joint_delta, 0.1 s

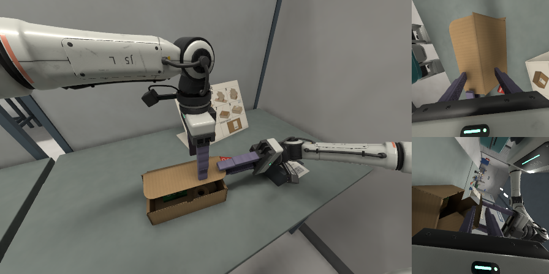R joints 87 72 -113 104 7 62 -42, 389 -139 975, -4 100 0, -24 -1 97, 29. L joints 118 -3 -101 75 -60 86 -13, 422 -80 987, 0 0 -100, 100 4 0, 85. Torso joints 292. Base. Camera 154 -25 1276, 77 -23 -59, -28 -96 0

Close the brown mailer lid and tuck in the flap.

R500502501495499507501501 L500500500500500499500500 B500500500
